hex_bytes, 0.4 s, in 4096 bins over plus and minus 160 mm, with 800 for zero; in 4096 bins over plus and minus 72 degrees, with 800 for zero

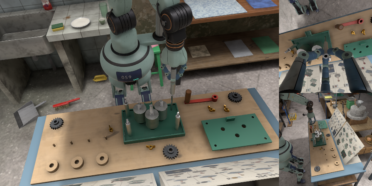R 89 566 588, 1 100 0, 79 -1 -61, 12, tips 0 -13 146, 12 7 146, -13 7 146. Base. Camera 795, -6 74 67, 100 8 0

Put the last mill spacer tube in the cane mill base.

80180184E800800800FFF800800800800800800800800800800800800
